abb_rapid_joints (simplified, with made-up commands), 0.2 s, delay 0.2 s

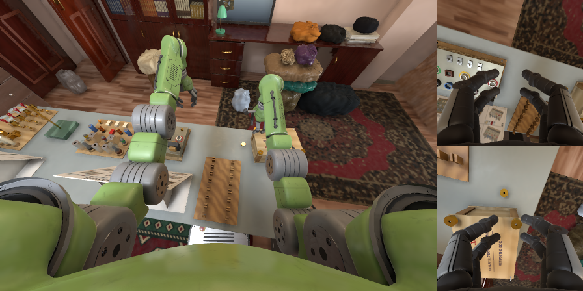R joints -1 11 69 26 50 -134 43, 592 -191 142, 0 0 -100, 99 13 0, 38, tips 19 -27 147, 18 27 146, -18 26 146, -18 -27 147. L joints -2 49 40 17 130 134 -130, 682 176 222, 0 0 -100, 13 -99 0, 38, tips 19 27 147, 18 -27 147, -18 -27 146, -18 27 146. Torso joints 713. Base. Camera 104 1 749, 52 1 -85, 2 -100 0
T_ROB_R: MoveAbsJ [-0.7,10.9,69.0,26.3,50.0,-134.3,43.3], v10, fine, tool0;
T_ROB_R: g_MoveTo 37.8;
T_ROB_R: Set_thumb [18.7,-27.2,146.6];
T_ROB_R: Set_index [18.4,26.6,146.4];
T_ROB_R: Set_middle [-18.4,26.3,146.4];
T_ROB_R: Set_ring [-18.4,-26.5,146.6];
T_ROB_L: MoveAbsJ [-2.0,49.2,40.0,16.8,130.3,134.4,-130.4], v10, fine, tool0;
T_ROB_L: g_MoveTo 38.1;
T_ROB_L: Set_thumb [18.6,27.2,146.9];
T_ROB_L: Set_index [18.4,-26.8,146.6];
T_ROB_L: Set_middle [-18.4,-26.5,146.3];
T_ROB_L: Set_ring [-18.4,26.6,146.4];
Set_torso [713.1];
Set_base [0.0,0.0,0.0];

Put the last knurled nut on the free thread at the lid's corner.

T_ROB_R: MoveAbsJ [-3.1,11.1,64.3,34.4,55.0,-141.2,1.8], v200, fine, tool0;
T_ROB_R: g_MoveTo 37.7;
T_ROB_R: Set_thumb [18.6,-27.5,146.3];
T_ROB_R: Set_index [18.4,26.9,146.3];
T_ROB_R: Set_middle [-18.4,26.6,146.4];
T_ROB_R: Set_ring [-18.4,-26.4,146.3];
T_ROB_L: MoveAbsJ [-2.0,49.7,41.4,14.8,130.6,134.0,-130.2], v40, fine, tool0;
T_ROB_L: Set_thumb [18.7,27.5,146.7];
T_ROB_L: Set_index [18.4,-27.4,146.8];
T_ROB_L: Set_middle [-18.4,-26.3,146.4];
T_ROB_L: Set_ring [-18.4,25.9,146.5];
Set_torso [707.8];
Set_base [-0.1,0.0,0.0];
